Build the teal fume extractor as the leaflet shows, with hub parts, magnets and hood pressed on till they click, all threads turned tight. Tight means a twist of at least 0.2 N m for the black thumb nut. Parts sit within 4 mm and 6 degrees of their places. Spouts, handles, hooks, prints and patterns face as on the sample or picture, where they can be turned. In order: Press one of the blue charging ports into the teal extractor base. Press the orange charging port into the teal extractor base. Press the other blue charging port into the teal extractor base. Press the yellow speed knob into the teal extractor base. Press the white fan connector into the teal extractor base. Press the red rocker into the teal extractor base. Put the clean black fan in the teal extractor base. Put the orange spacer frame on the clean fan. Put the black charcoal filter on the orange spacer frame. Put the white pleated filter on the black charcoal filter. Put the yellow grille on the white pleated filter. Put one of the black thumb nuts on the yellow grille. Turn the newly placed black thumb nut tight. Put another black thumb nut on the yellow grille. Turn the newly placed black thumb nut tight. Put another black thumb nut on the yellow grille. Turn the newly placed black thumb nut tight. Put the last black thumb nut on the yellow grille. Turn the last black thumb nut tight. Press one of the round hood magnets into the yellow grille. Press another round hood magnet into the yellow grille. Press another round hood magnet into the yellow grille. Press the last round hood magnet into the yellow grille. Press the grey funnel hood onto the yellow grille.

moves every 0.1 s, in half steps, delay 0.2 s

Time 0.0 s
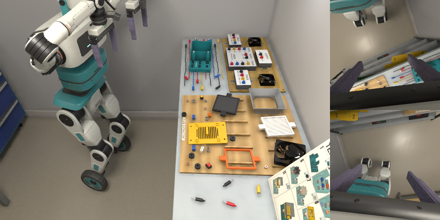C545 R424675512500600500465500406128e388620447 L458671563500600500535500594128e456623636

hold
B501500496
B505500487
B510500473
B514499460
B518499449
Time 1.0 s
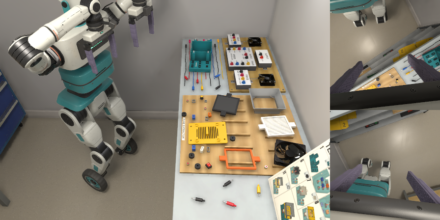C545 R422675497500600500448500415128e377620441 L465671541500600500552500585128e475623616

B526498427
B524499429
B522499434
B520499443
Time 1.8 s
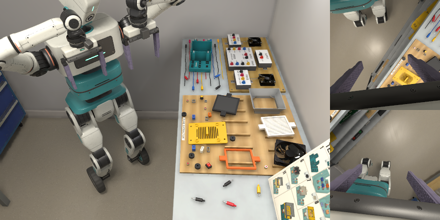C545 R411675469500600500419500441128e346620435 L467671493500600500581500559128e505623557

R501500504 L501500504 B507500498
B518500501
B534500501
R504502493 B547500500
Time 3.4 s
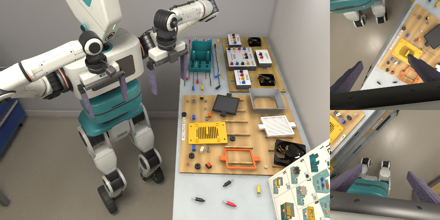C545 R439675428500600500419500441128e372620394 L495671452500600500581500559128e535623512

B523501563
R502500501 L501500502 B524502568
B524502570
B524501568
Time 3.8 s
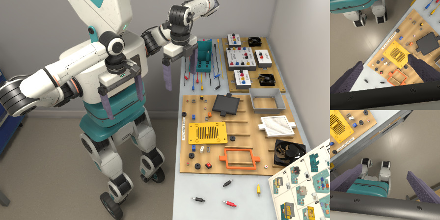C545 R457675426500600500430500429128e394620383 L508671460500600500570500572128e536623525

B522501563
B519501554
B515501542
B510500528
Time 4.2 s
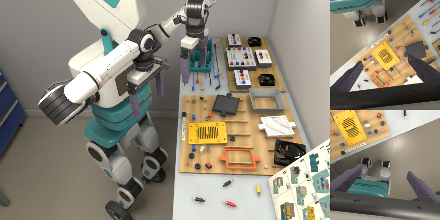C545 R478675428500600500446500416128e426620373 L521671471500600500554500584128e536623541

L498500499 B504500513
R496500499 L497500497
hold
hold
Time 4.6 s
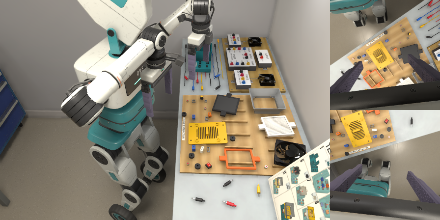C545 R485675430500600500452500412128e440620371 L525671476500600500548500588128e534623548

R502500499
hold
hold
R493508489500502500500 L498512501500506500460
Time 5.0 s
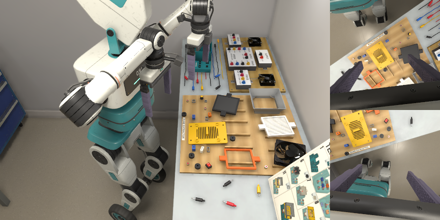C545 R484675430500600500452500412128e440620371 L525671476500600500548500588128e534623548

R487516477500504500500 L499528502500512500460
R476530457500508500500 L497550505500522500460
R465540439500510500500 L498568507500532500500
R454546423500512500500e426548450 L496578507500538500460
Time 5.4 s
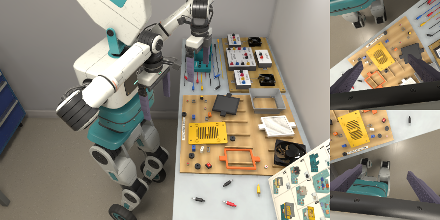C545 R482677427500600500450500413128e438622369 L525675476500600500554500584120e535625548

R446548417500514500500e413554454 L496582507500540500460
R442544417498514501500e406560460 L494584510500540500460
R440540417499514502500e404566468 L494584510500540500476
R437534416499514502500e400570478 L496584509500540500500
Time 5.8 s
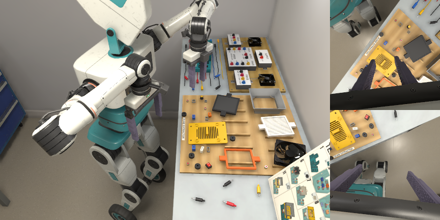C545 R472687410501600501442501419128e422632358 L524693478500600500576500565043e540633551

R433530415498512501500e398572491 L496584509500540500500
R431526415498512501500 L496584509500540500500
R433520423498512501500 L496580507500536500500e511534503
R455512448499508502500 L497554505500524500500
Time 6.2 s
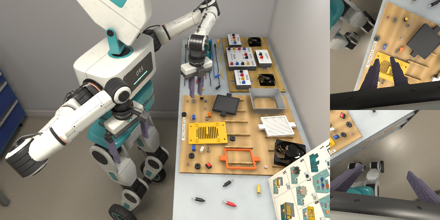C545 R458695392501600501434501425128e400648353 L523712480500600500592500539030e543642552

R479504475499504502500 L499524502500512500500
R490500486 L501510502500506500500
R490500488498502501500 L501510502500504500500
R490502488 L498510501500504500500
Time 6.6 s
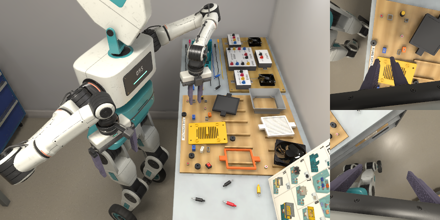C545 R449697382500600501430500428128e386659355 L522722481500600500597500524030e545648552

R491502490500502500500 L498512501500504500500
R491500490 L501512502500506500500
R490500488500502500500 L501510502500506500500
R490502488 L501510502499504498500
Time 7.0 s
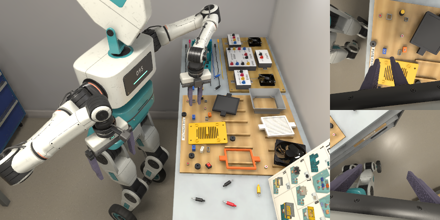C545 R447698380500600500429500429128e383661356 L522724481500600500598500521030e545649552

R491502490500502500500 L498512501500504500500
R491502490 L498512501500506500500
R491502490500502500500 L500510500500506500500
R491504490 L500510500500506500500
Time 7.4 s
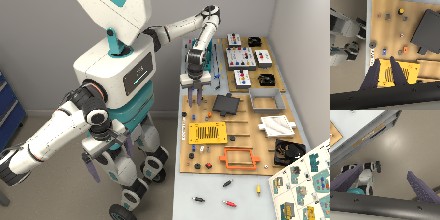C545 R445698377500600501428500430128e381664357 L522727482500600500599500517030e546650552

R491502490 L501510502
R488500487498502501500e487508506 L499514502500506500500
R466502466498506501500e450496528 L497534505500516500500e500502500
R437506438500510500500e417494552 L498560507500528500500e504526501
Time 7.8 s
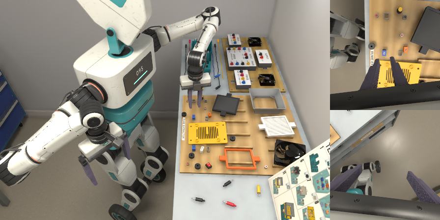C545 R443699375500600500428500431128e379666358 L522729482500600500599500513030e546652552

R414506416499514502500e397488572 L497558505500528500500e507536502
R401498403497514503500e396468583 L497538503500518500500
R414494420497512503500e418460572 L499518502499510498500
R453496459e458470543
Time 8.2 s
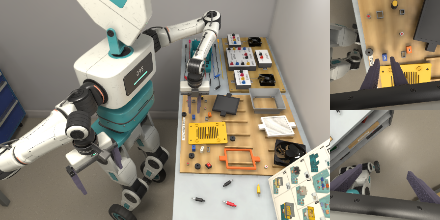C545 R434700365501600502424502435128e369667364 L521740483499600500600501495030e547656552

R487500485498502501500
hold
hold
hold
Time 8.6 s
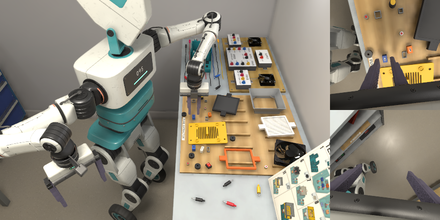C545 R424699356500600501421500439128e357661375 L521741483500600500600500492030e547658552

hold
L500508500
L499518498
L499528498
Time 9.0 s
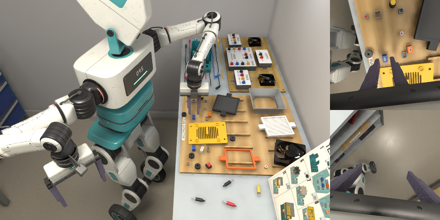C545 R424699356500600500421500439128e357661375 L521741483500600500600500492030e547657552

L500532500
L500528500
L500520500
hold
